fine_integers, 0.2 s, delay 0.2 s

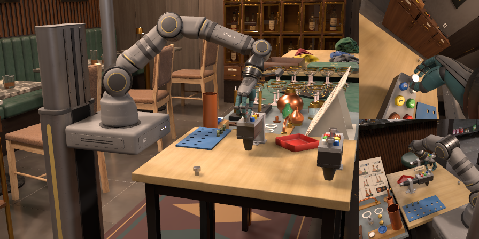R 516 17 140, 0 -1 -100, -31 -95 1, 24, tips 13 20 105, 21 58 106, 5 57 105. Base. Camera 857 -1341 488, -38 89 -25, 92 38 -3
51626,1686,13952,30960,-4861,-14,2432,1278,2045,10455,2090,5754,10608,458,5719,10505,0,0,0

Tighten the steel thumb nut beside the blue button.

51683,1654,14209,31313,-2476,-92,2593,1294,2084,10459,1992,5964,10509,558,5836,10506,9,3,0
